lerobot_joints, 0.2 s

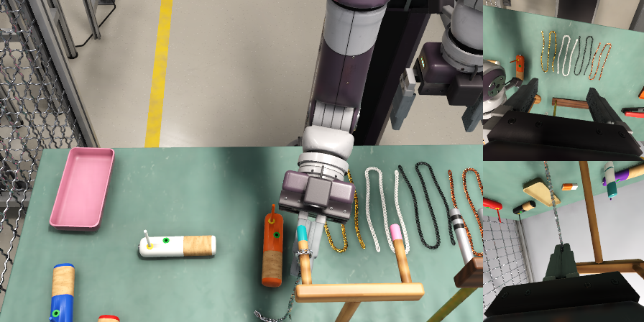R joints 1 47 45 80 12 -62 -1, 612 -243 224, 92 -21 -34, 23 97 1, 4. L joints -35 39 2 101 0 38 35, 411 -54 299, 0 0 -100, 0 100 0, 94. Torso joints 872. Camera 873 -324 838, -57 0 -82, -3 100 1
{"right_j1.pos": 1.2, "right_j2.pos": 46.9, "right_j3.pos": 44.6, "right_j4.pos": 80.5, "right_j5.pos": 12.4, "right_j6.pos": -62.1, "right_j7.pos": -1.2, "right_grip.pos": 4, "left_j1.pos": -34.8, "left_j2.pos": 39.1, "left_j3.pos": 2.0, "left_j4.pos": 101.0, "left_j5.pos": -0.1, "left_j6.pos": 38.0, "left_j7.pos": 34.8, "left_grip.pos": 100, "t1.pos": 871.8}

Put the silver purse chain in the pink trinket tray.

{"right_j1.pos": 1.2, "right_j2.pos": 46.8, "right_j3.pos": 44.6, "right_j4.pos": 80.5, "right_j5.pos": 12.4, "right_j6.pos": -62.1, "right_j7.pos": -1.2, "right_grip.pos": 0, "left_j1.pos": -34.8, "left_j2.pos": 39.1, "left_j3.pos": 2.0, "left_j4.pos": 101.0, "left_j5.pos": -0.1, "left_j6.pos": 38.0, "left_j7.pos": 34.8, "left_grip.pos": 100, "t1.pos": 871.7}
